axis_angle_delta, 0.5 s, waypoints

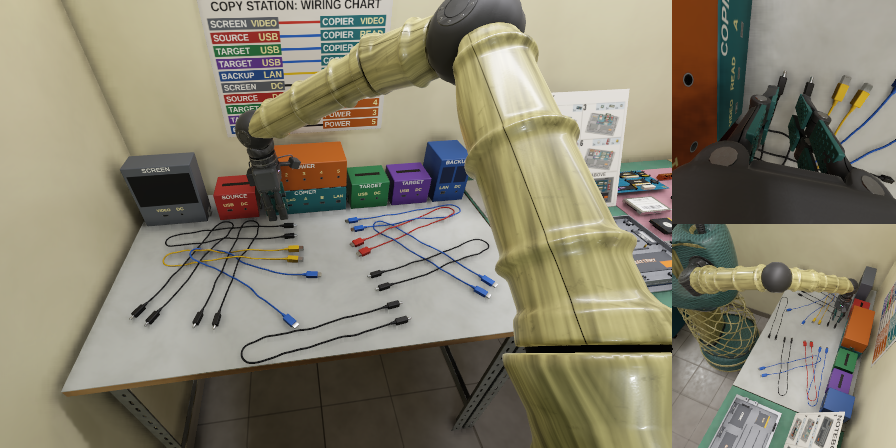R 848 -99 870, -3 -11 -99, -97 25 0, 26. Base. Head -18 40. Camera 131 -27 1412, 73 -24 -64, -31 -95 0

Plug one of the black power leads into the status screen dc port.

position: 1.0 0.4 -4.8; rotation: 0.15 -0.94 0.31 0.3; gripper: 2.5
base: 0.0 0.0 0.0
